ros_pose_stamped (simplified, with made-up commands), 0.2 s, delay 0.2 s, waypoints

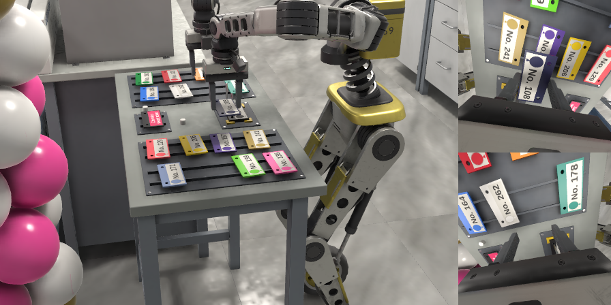R 391 -139 94, -1 1 -100, -100 1 1, 67. L 385 138 97, 0 0 -100, 100 1 0, 55. Base. Camera 678 1692 765, -17 -87 -46, -98 20 -1
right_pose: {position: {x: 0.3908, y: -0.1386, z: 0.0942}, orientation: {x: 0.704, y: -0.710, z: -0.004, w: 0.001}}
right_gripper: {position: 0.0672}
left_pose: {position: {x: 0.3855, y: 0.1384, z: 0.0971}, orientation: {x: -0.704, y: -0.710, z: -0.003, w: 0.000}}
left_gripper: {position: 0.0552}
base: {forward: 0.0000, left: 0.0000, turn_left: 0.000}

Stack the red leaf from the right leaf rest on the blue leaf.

right_pose: {position: {x: 0.4310, y: -0.2272, z: 0.0761}, orientation: {x: 0.703, y: -0.711, z: -0.003, w: 0.000}}
left_pose: {position: {x: 0.3449, y: 0.0487, z: 0.1084}, orientation: {x: -0.700, y: -0.714, z: 0.002, w: -0.002}}
left_gripper: {position: 0.0491}
